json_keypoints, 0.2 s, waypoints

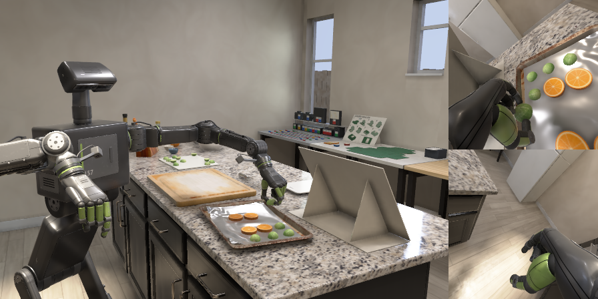R 428 -283 170, 0 0 -100, 100 0 0, 30, tips 15 15 125, 15 78 125, 7 44 74, -9 41 66, -21 39 60. L 569 394 69, 1 0 -100, -94 34 -1, 18, tips 17 -23 107, 17 -68 108, 6 -43 66, -10 -41 59, -22 -41 54. Base. Camera 1189 -859 534, -54 82 -18, 83 55 0
{"right": {"points": [428.5, -283.0, 290.2, 402.8, -283.6, 170.4, 453.1, -283.4, 170.1], "thumb": [15.5, 15.5, 124.9], "index": [15.3, 77.6, 125.5], "middle": [6.6, 43.9, 74.3], "ring": [-9.5, 40.5, 66.0], "little": [-21.0, 38.6, 59.9]}, "left": {"points": [567.8, 393.9, 189.5, 550.8, 400.5, 69.4, 586.4, 387.5, 69.6], "thumb": [17.1, -22.9, 106.8], "index": [17.1, -68.1, 108.0], "middle": [6.4, -43.4, 66.3], "ring": [-10.0, -41.3, 59.2], "little": [-21.7, -40.8, 53.6]}, "base": [0.0, 0.0, 0.000]}

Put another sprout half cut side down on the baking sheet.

{"right": {"points": [428.7, -282.7, 290.4, 402.8, -283.1, 170.6, 452.9, -283.2, 170.2], "index": [15.4, 77.6, 125.4], "middle": [6.5, 44.1, 73.7], "ring": [-9.5, 40.6, 66.0], "little": [-20.5, 38.7, 59.2]}, "left": {"points": [568.3, 396.0, 171.3, 552.9, 402.0, 51.2, 585.1, 390.2, 51.4], "thumb": [16.8, -25.0, 105.9], "index": [18.1, -64.3, 107.2], "middle": [6.4, -43.4, 67.1], "ring": [-10.1, -40.5, 60.2], "little": [-21.0, -40.4, 54.4]}, "base": [0.7, -0.5, 0.000]}
